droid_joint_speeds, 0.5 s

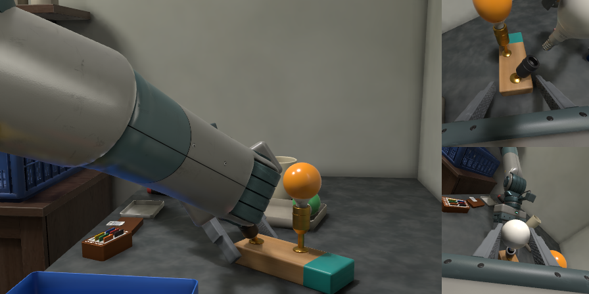R joints 95 15 -119 77 26 37 -149, 667 174 155, -7 97 -22, 84 18 51, 58. L joints 89 56 -110 103 -108 24 17, 718 237 26, 55 -48 -68, -66 -75 0, 94. Torso joints 600. Camera 669 -603 345, 0 98 -17, 100 0 -1

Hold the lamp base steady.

[-0.07, 0.00, 0.05, -0.07, -0.01, 0.11, -0.02, 0.62, 0.00, -0.01, 0.00, -0.01, 0.00, 0.00, 0.00, 0.54, 0.000]
